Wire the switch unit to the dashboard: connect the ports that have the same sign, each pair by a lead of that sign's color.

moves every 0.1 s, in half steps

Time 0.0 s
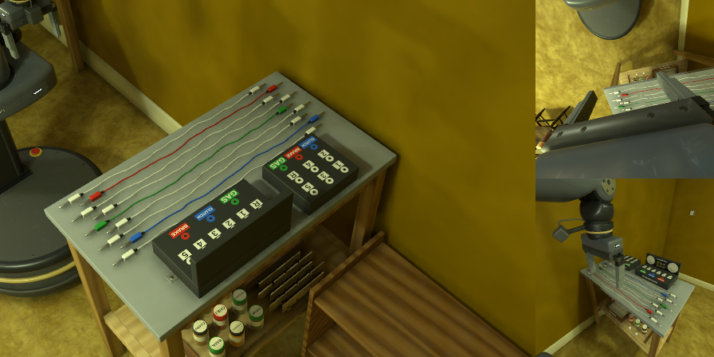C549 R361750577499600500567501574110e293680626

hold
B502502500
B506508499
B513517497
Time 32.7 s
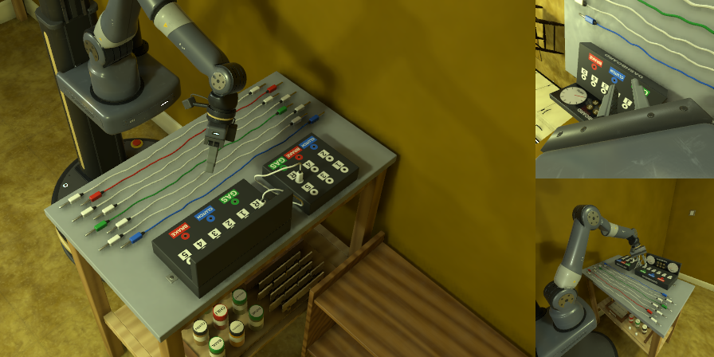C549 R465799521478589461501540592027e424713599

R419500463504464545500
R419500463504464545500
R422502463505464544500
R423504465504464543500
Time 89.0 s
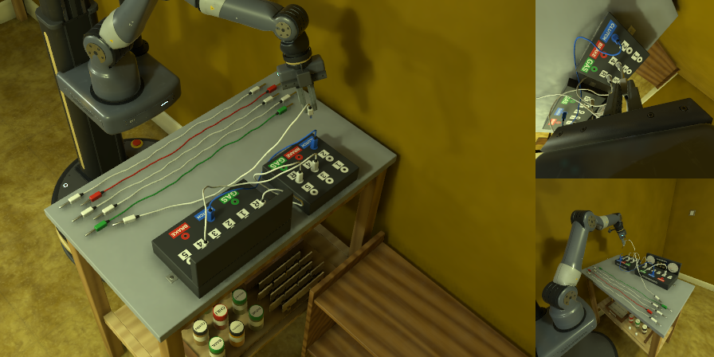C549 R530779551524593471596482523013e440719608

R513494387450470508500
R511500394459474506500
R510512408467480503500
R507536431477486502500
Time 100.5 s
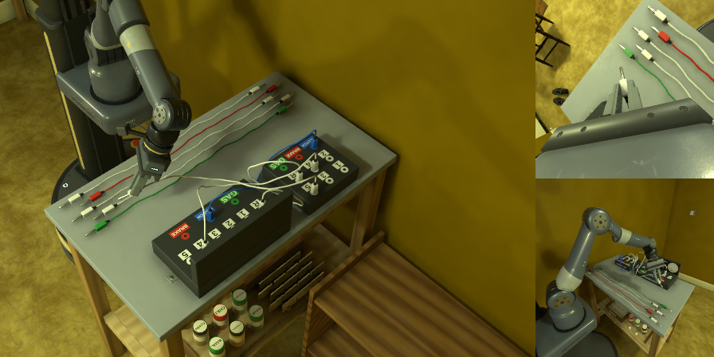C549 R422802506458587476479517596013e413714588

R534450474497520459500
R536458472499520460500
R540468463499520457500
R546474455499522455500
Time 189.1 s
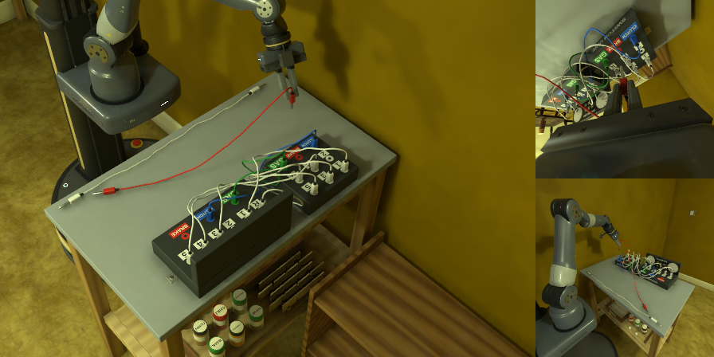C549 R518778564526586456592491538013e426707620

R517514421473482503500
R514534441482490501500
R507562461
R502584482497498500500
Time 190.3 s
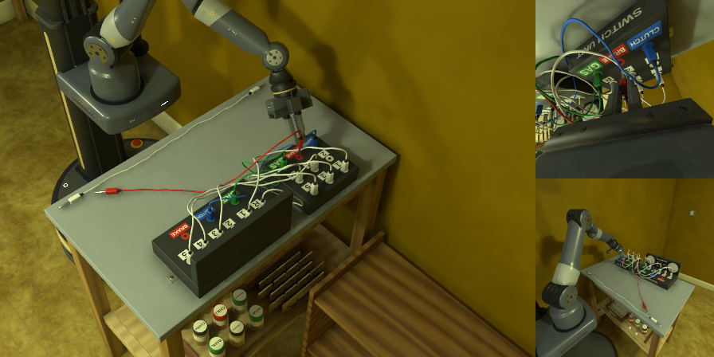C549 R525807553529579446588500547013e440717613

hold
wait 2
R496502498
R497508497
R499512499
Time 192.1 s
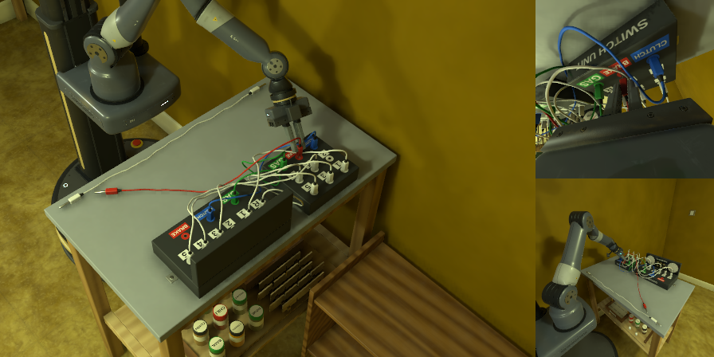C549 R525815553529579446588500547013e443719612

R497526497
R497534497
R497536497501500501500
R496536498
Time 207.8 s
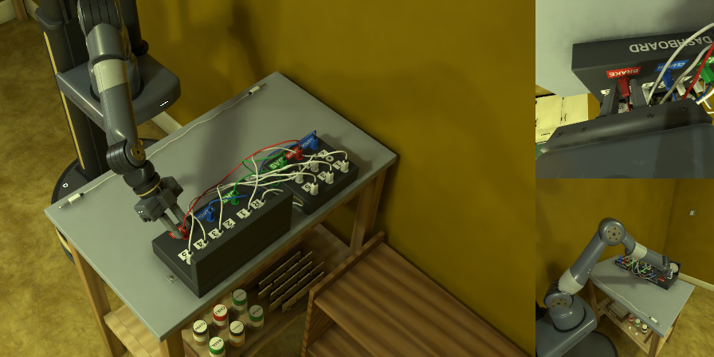C549 R453818487553579468552499585023e405723574

R468452521499500501504
R454440529500498506500
R445440538500492511500
R441450539498486524500
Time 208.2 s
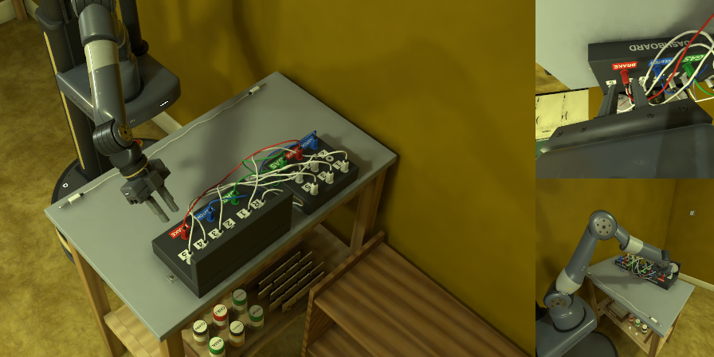C549 R444806493550581469550502586027e400715582

R439460540496478537500
R440472542495474545500
R439480543497472547500
R437488544497470549500
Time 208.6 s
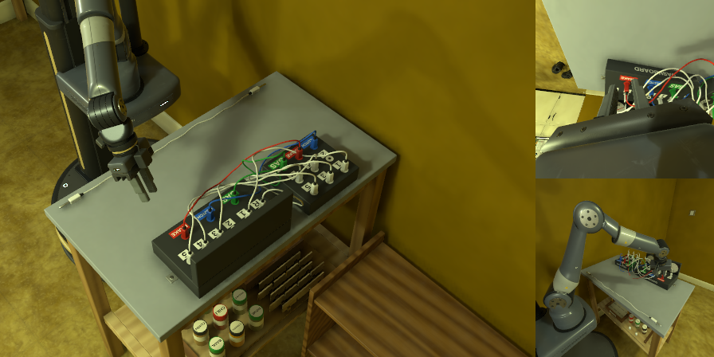C549 R431800502529592474531517594027e398709592

R437494544495470551500
R436498546495470551500
R436500546495472548500
R436502546495472548500
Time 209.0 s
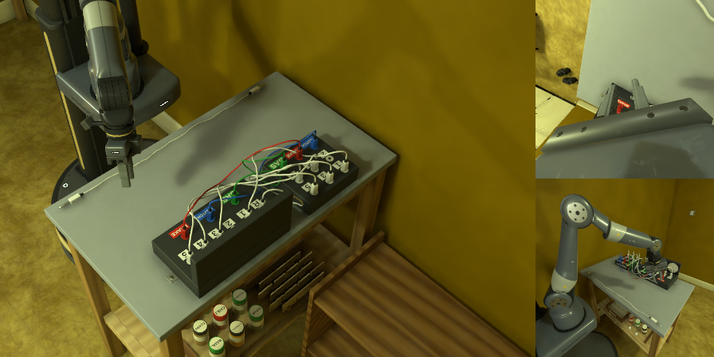C549 R417799511500596473501527596027e398705601

R437502544495472548500
R436500546497470549500
R437500544497470549500
R436504543495472548500
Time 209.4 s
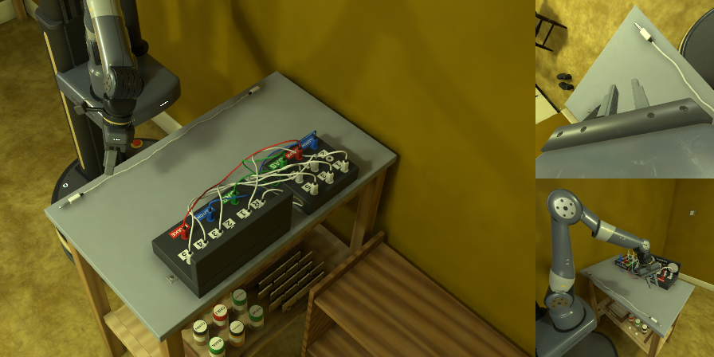C549 R403799521472590467470525592027e397702609

R439508540494474546500
R443514536495474545500
R448524532497476541500
R452534525497478538500
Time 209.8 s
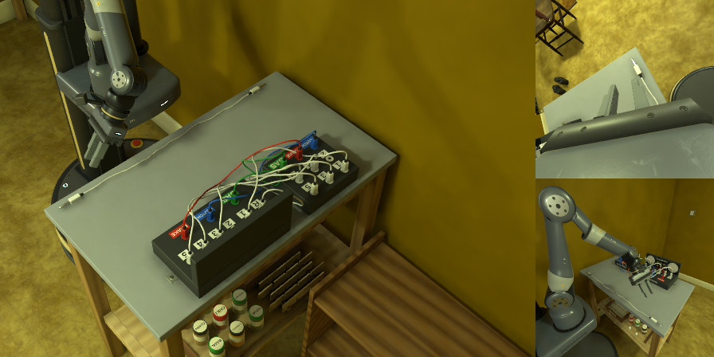C549 R391802529452576457446514583027e397701613

R458544517496480537500
R467554509496482531500
R476562503498484524500
R483554499499490514500
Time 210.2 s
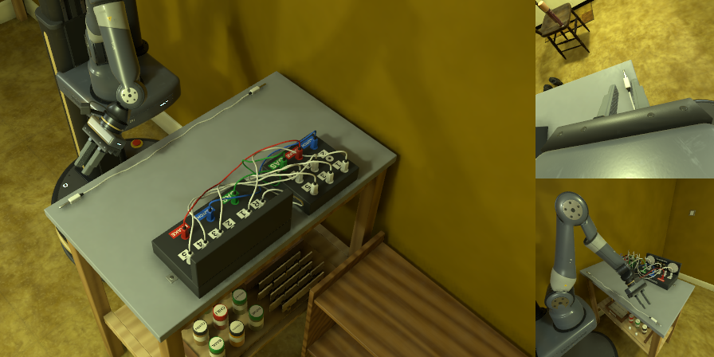C549 R384814531443563447433502575027e401704603

R490536498500498506500
R496520498
R499506499
hold
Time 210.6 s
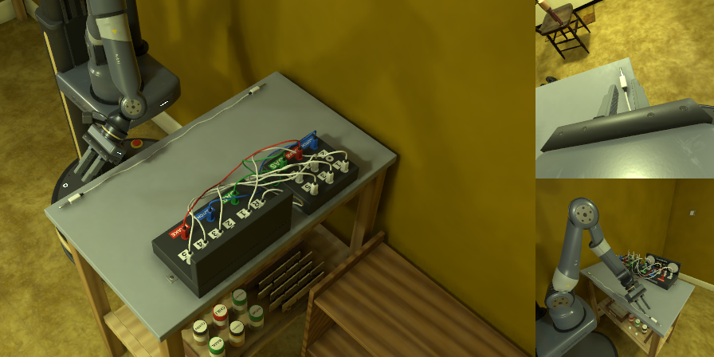C549 R382819531442561447433500574027e403707597

hold
hold
R492514488500498500500
R485528475500496500500
R481536471500496500500
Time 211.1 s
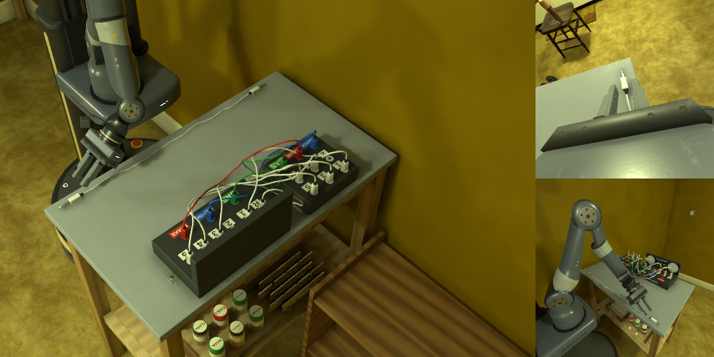C549 R381822528442561446432500573027e403709593

R483536475
R485534481500498500500
R488528487
R490520493
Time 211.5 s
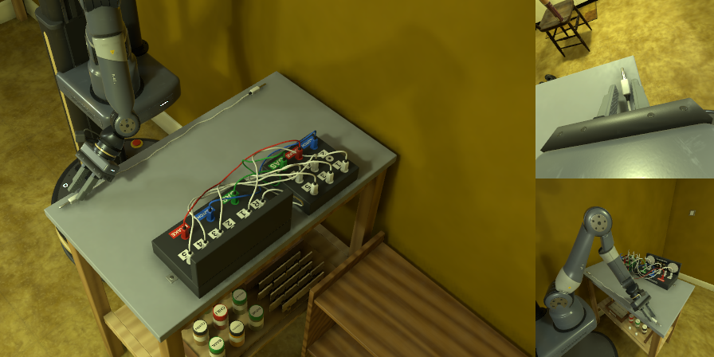C549 R378829524443561445430500572027e403714585

R493514495
hold
R500502500
R500500500500500500473
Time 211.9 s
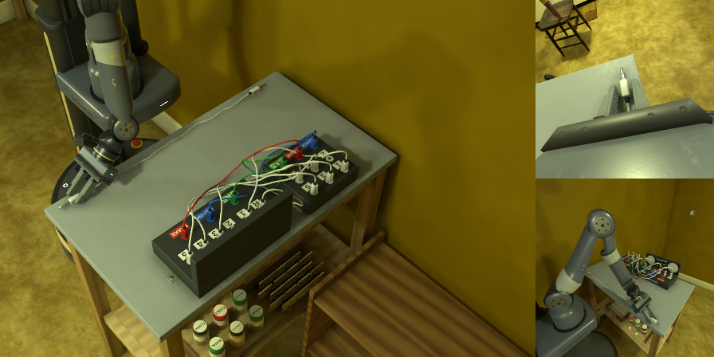C549 R377831523443561445430500572027e403716583

hold
hold
hold
hold
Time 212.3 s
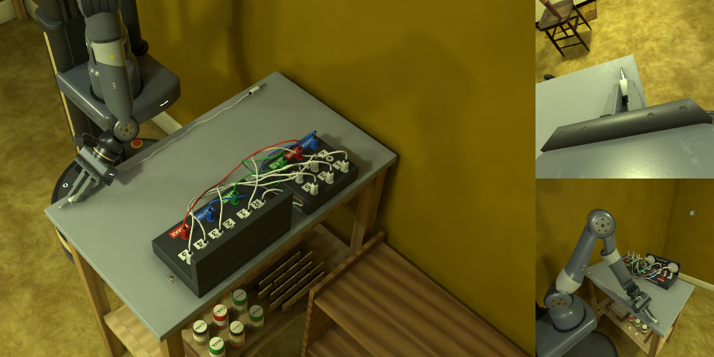C549 R377831523443561445430500572013e403716583

hold
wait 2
R504466504499500499500
R508428509499502496500
R509396513502508487500
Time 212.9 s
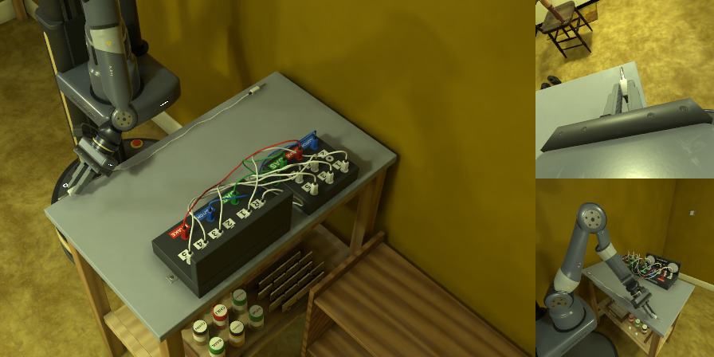C549 R378822524444563446431501573013e402710590

R512386513504514477500
R518382511504520469500
R525396507504522463500
R535412500504522463500
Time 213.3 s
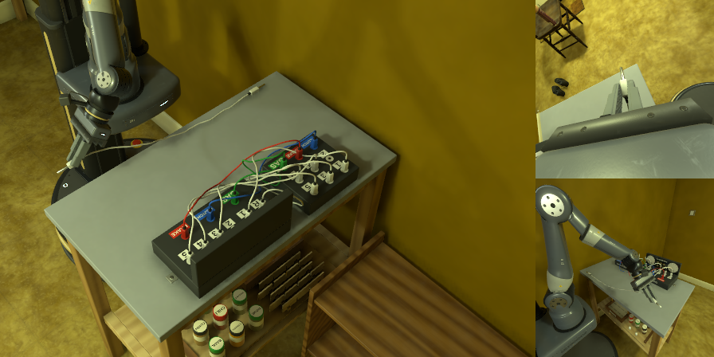C549 R383798526453576455445514582013e394700614

R548420496504522463500
R560434491504522463500
R567448484504522463500
R577460477504522463500
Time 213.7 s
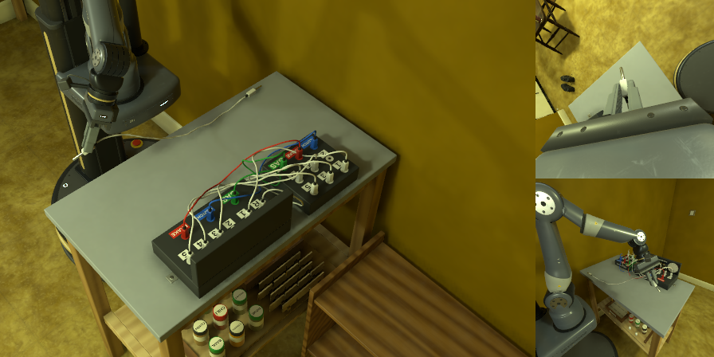C549 R394785524466587463462523589013e393699620

R587470474506522462500
R597482467506524459500
R609490462505526455500
R618494459505528452500
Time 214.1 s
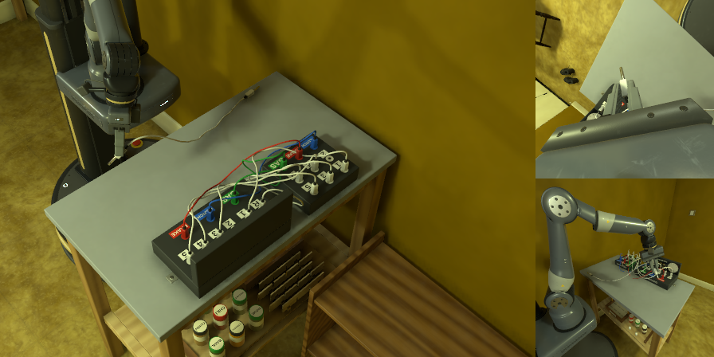C549 R418780516491595472491528596013e397701611

R619496458506530451500
R621496456505530449500
R621496456505530449500
R623494456505532449500
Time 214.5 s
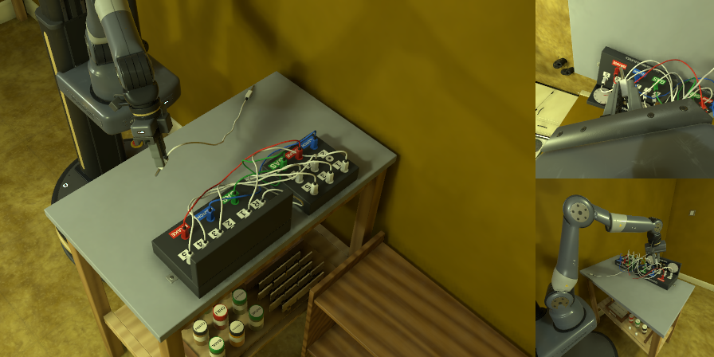C549 R445779507521594474522521595013e402706600

R623494456505532449500
R622496458506530451500
R616496458503528453500
R605504463503524462500
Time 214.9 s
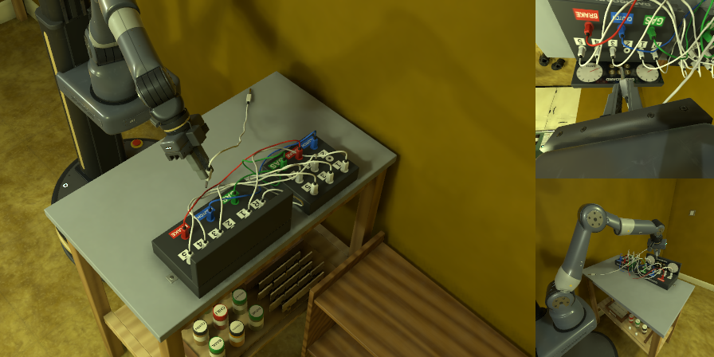C549 R471778497546584470547506588013e408711591

R586516469502516473500
R560544477501510486500
R536570486499506493500
R514588495
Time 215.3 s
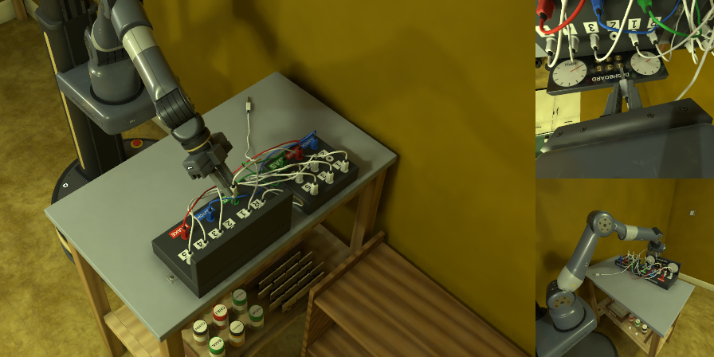C549 R483790493552579468553500585013e415717585

R501594499
R497580500
R497556500
R497540503
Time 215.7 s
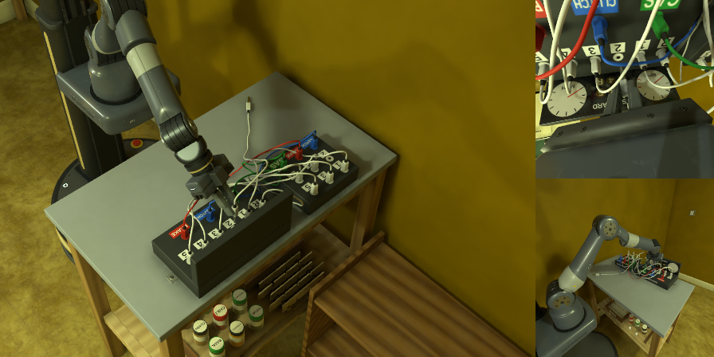C549 R483805493552579468553500585013e417722580

R499526501
R499514501
hold
hold
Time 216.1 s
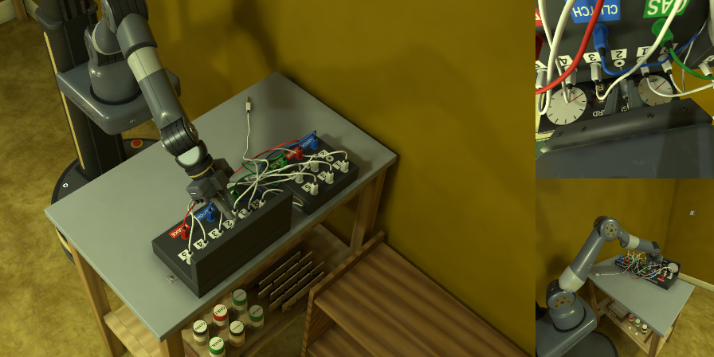C549 R483808493552579468553500585013e418723579

hold
hold
R497504500
R497510497
R499512499
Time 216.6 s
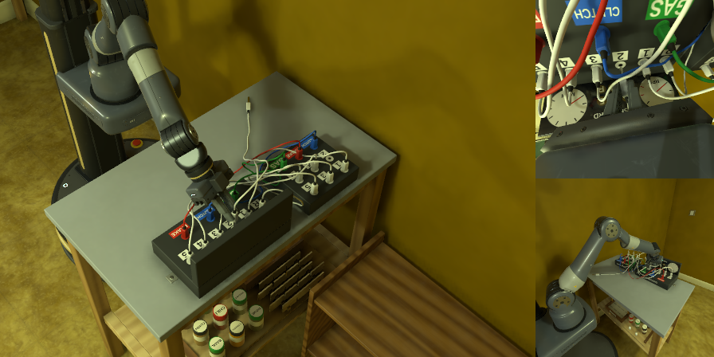C549 R483810492552579468553500585013e418723578

R497510500
R499512501
R499514501
R499510501
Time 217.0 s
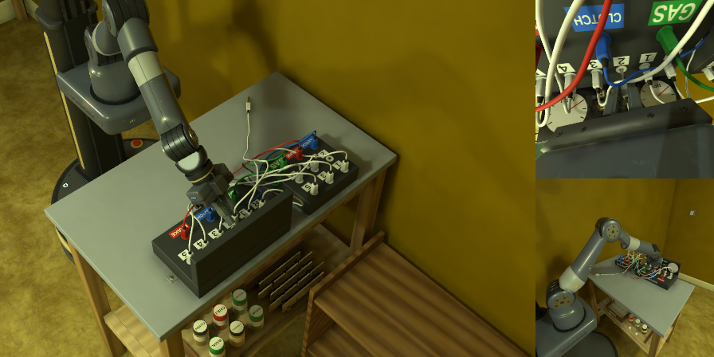C549 R483813493552579468553500585013e419724577

hold
hold
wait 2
R497508500
R497518500
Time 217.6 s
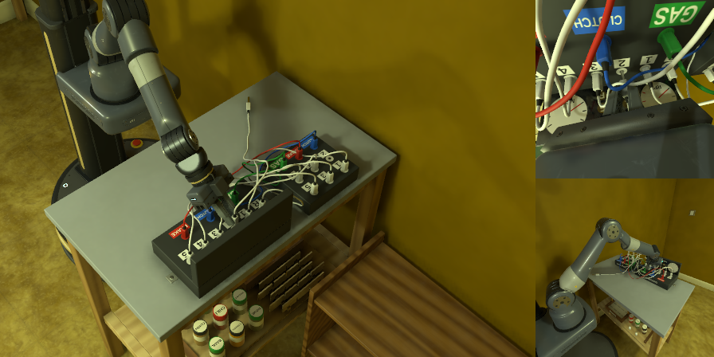C549 R483813493552579468552500585013e419725577

R497522500
R497524500
R497528500500500500500
R497534500
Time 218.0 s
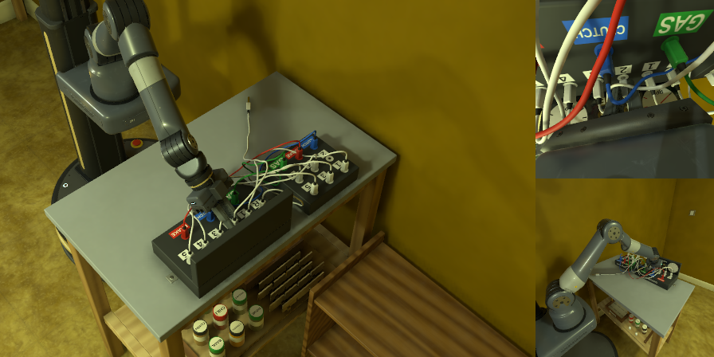C549 R483817493553578468552500585013e419726576

R500536500
R500534500
R499534501
R497530500
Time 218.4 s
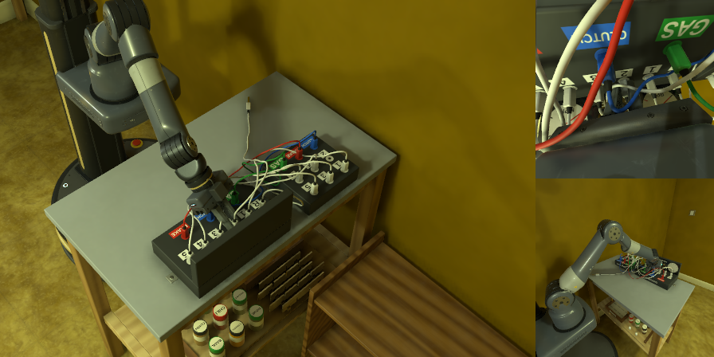C549 R483818493554578467552500585013e419727575

R497518500
R497502500
R499496501
R499494501
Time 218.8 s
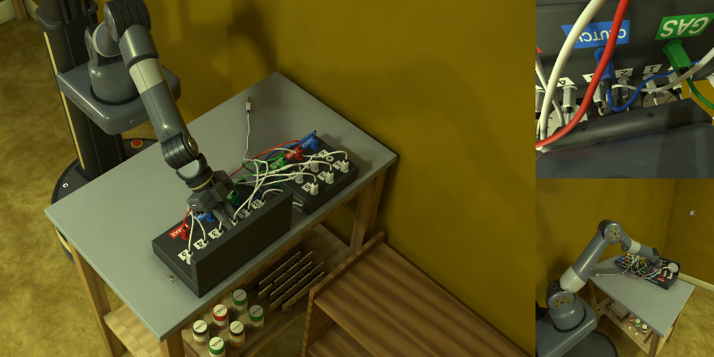C549 R483818493552579468552500585013e419727575

hold
R497494500
hold
hold
R499498501
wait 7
R499498501500500500510
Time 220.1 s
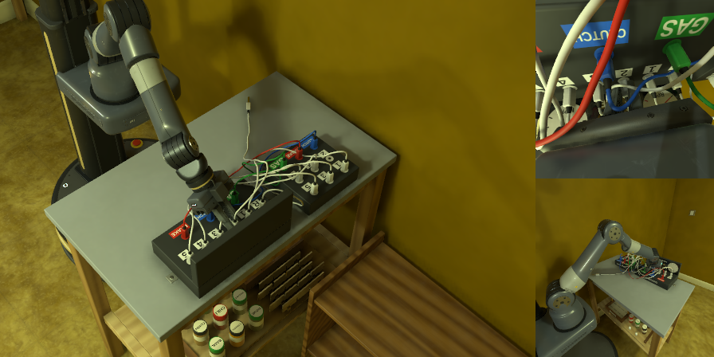C549 R483818493552579468552500585013e419727575

hold
hold
hold
R496494504
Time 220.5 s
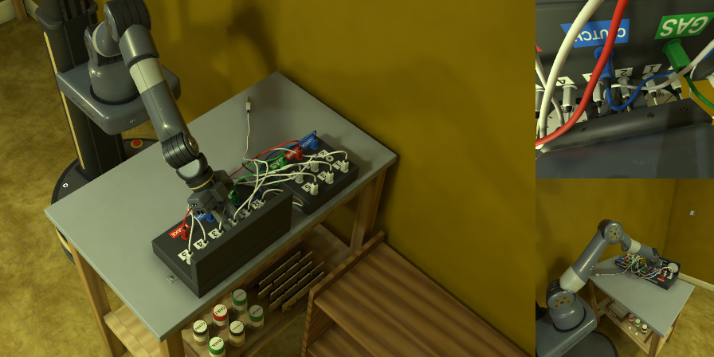C549 R483818493552579468552500585023e419727575

R481472512
R467450523500502500504
R460436537501502501500
R464436550506502503500
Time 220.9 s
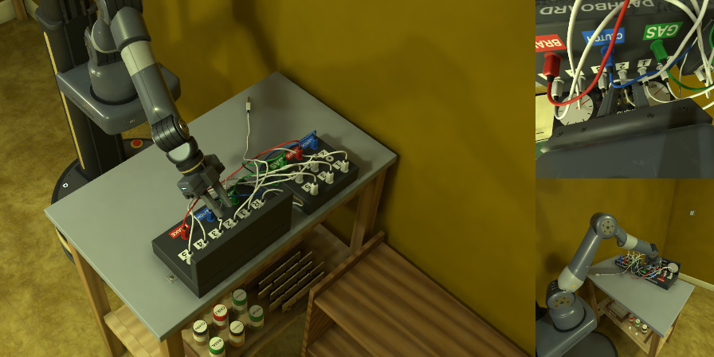C549 R477807499551580468553499585027e415719582

R472446561512506508500
R483460567519510509500
R494474573525512512500
R503484579530516518500
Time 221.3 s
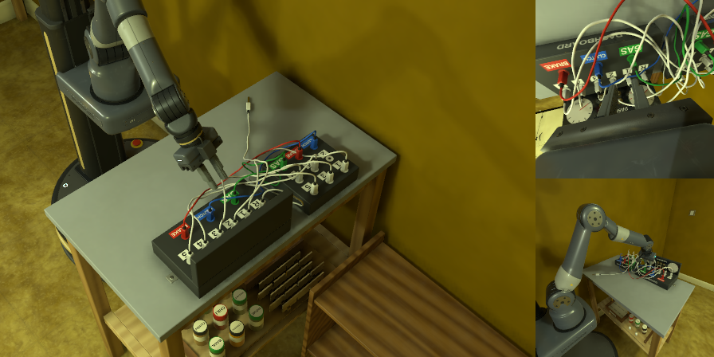C549 R474800513542588477560491579027e412711592

R511492591536520521500
R518496598539522521500
R520500607543522523500
R520500610544522524500
